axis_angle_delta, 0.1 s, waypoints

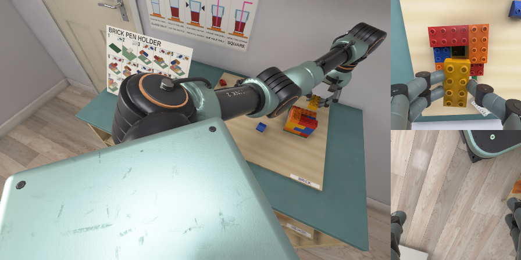R 249 -332 609, 0 0 -100, 34 94 0, 126, tips 0 -75 146, 12 74 147, -12 74 147. L 670 375 947, -1 0 -100, -63 78 0, 25, tips 0 21 144, 12 -21 146, -12 -21 146. Base. Head 71 55. Camera 77 68 1453, 18 54 -82, 94 -33 0

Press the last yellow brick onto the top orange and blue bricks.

right position: 0.0 0.0 0.0; rotation: -0.05 -0.17 -0.98 0.5; index: 0.0 0.0 0.0; middle: 0.0 0.0 0.0
left position: 1.0 -2.4 -0.6; rotation: 0.06 -0.10 0.99 5.5; gripper: 1.0; thumb: 0.0 -3.0 -1.4; index: 0.0 2.6 -1.1; middle: 0.0 2.6 -1.2
base: 0.0 0.0 0.0
head: -0.2 -0.1
